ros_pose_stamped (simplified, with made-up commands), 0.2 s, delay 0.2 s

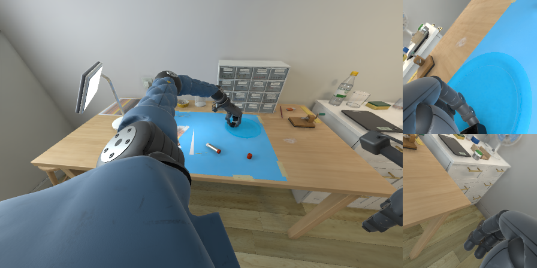R 495 70 203, -1 3 -100, 100 1 -1, 55, tips 17 11 124, 27 82 125, 6 82 125, -13 41 67. L 539 653 20, 12 13 -98, -85 53 -4, 10, tips 16 -27 123, 25 -62 124, 6 -44 73, -13 -40 65. Camera 152 84 473, 24 74 -62, 95 -31 0
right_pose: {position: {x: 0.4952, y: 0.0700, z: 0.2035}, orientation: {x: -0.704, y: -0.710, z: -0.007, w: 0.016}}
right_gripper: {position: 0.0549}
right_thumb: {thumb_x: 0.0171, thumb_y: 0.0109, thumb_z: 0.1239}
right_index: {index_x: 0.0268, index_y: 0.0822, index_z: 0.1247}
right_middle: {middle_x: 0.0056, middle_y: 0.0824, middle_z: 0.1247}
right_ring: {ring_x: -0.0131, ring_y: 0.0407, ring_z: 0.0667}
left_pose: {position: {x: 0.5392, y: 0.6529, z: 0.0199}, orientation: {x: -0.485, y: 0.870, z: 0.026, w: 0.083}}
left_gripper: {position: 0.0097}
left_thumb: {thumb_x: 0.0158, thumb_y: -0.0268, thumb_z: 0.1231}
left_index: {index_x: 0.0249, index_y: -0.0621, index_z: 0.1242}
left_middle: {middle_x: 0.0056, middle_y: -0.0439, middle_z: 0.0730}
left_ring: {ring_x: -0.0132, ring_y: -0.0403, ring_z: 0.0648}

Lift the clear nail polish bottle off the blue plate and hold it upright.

right_pose: {position: {x: 0.4897, y: 0.1172, z: 0.1891}, orientation: {x: -0.684, y: -0.716, z: -0.071, w: 0.119}}
right_gripper: {position: 0.0530}
right_thumb: {thumb_x: 0.0171, thumb_y: 0.0117, thumb_z: 0.1239}
right_index: {index_x: 0.0266, index_y: 0.0818, index_z: 0.1248}
right_ring: {ring_x: -0.0131, ring_y: 0.0397, ring_z: 0.0667}
left_pose: {position: {x: 0.5357, y: 0.6408, z: 0.0643}, orientation: {x: -0.509, y: 0.859, z: 0.009, w: 0.062}}
left_gripper: {position: 0.0000}
left_thumb: {thumb_x: 0.0195, thumb_y: -0.0504, thumb_z: 0.1155}
left_index: {index_x: 0.0229, index_y: -0.0399, index_z: 0.1152}
left_middle: {middle_x: 0.0056, middle_y: -0.0439, middle_z: 0.0691}
left_ring: {ring_x: -0.0132, ring_y: -0.0404, ring_z: 0.0605}
